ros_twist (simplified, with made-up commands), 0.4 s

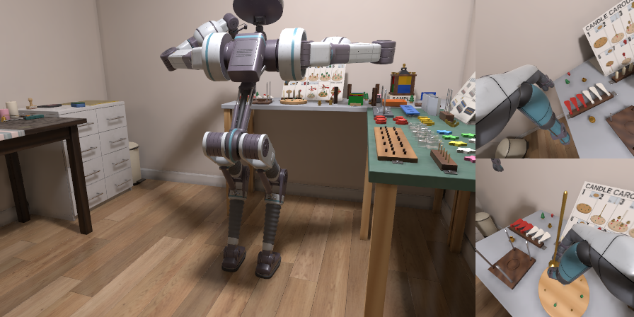R 662 -45 936, -14 40 -91, 96 29 -2, 9, tips 22 37 153, 24 76 155, 9 56 78. L 709 285 1092, 0 0 -100, -100 0 0, 119, tips 22 14 152, 30 -130 154, 6 -130 154. Base. Camera -1533 -490 1032, 91 33 -26, 33 -94 -2

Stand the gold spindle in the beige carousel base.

right_twist: {linear: {x: 0.018, y: -0.093, z: -0.110}, angular: {x: 0.00, y: -0.01, z: 0.21}}
right_gripper: {position: 0.000}
right_thumb: {thumb_x: 0.000, thumb_y: 0.000, thumb_z: 0.000}
right_index: {index_x: 0.000, index_y: 0.000, index_z: 0.000}
right_middle: {middle_x: 0.000, middle_y: 0.000, middle_z: 0.000}
left_twist: {linear: {x: 0.000, y: 0.000, z: 0.000}, angular: {x: 0.00, y: 0.00, z: 0.00}}
left_gripper: {position: 0.119}
left_thumb: {thumb_x: 0.000, thumb_y: 0.000, thumb_z: 0.000}
left_index: {index_x: 0.000, index_y: 0.000, index_z: 0.000}
left_middle: {middle_x: 0.000, middle_y: 0.000, middle_z: 0.000}
cmd_vel: {linear: {x: 0.000, y: 0.000}, angular: {z: 0.000}}
